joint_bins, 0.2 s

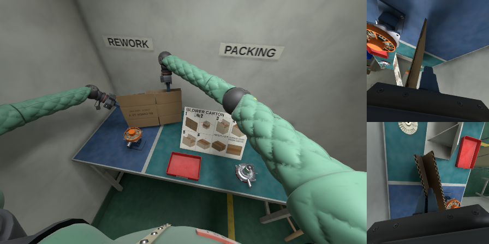R joints 75 -3 -71 51 75 -107 -52, 903 174 302, -25 -6 -97, -94 -24 26, 3. L joints 66 65 -82 80 129 -58 -81, 831 491 207, 17 -69 -71, 97 24 0, 0. Torso joints 860. Base. Head 5 46. Camera 148 15 819, 69 5 -72, 8 -100 0

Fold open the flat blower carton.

126 128 133 126 129 127 152 0 128 128 128 129 128 128 128 0 128 128 128 128 128 128
